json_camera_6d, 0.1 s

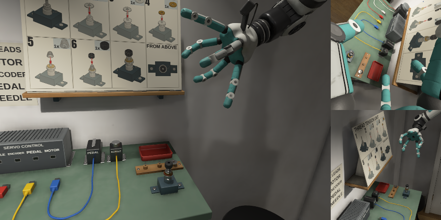R 79 -110 463, -88 47 -1, -10 -15 98, 107, tips 0 -66 147, 112 -37 129, 35 48 147, -35 48 147, -112 -37 129. Camera 368, 5 -95 -31
{"arm": {"position": [0.079, -0.110, 0.463], "rotation": [-0.463, -0.869, -0.177, -0.095, -0.150, 0.984], "gripper": 0.107, "thumb": [0.000, -0.066, 0.147], "index": [0.112, -0.037, 0.129], "middle": [0.035, 0.048, 0.147], "ring": [-0.035, 0.048, 0.147], "little": [-0.112, -0.037, 0.129]}}

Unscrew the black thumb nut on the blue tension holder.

{"arm": {"position": [0.064, -0.079, 0.454], "rotation": [-0.628, -0.759, -0.170, -0.171, -0.079, 0.982], "gripper": 0.089, "thumb": [0.000, -0.058, 0.147], "index": [0.112, -0.037, 0.129], "middle": [0.028, 0.039, 0.147], "ring": [-0.028, 0.039, 0.147], "little": [-0.112, -0.037, 0.129]}}
